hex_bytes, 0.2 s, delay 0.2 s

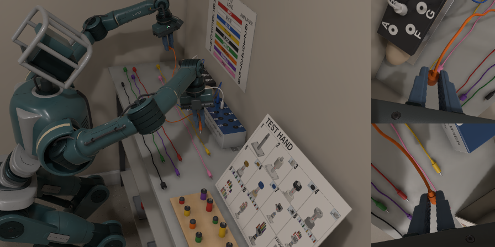R 92 820 1219, 19 98 -11, 98 -19 -4, 10. L -35 761 1731, 17 98 9, -77 19 -60, 16. Base. Camera 951, 3 56 83, 100 -5 0

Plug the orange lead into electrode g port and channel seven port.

90684A7C87D69718EDFF08EB7717EC8499746D8FF7800800800
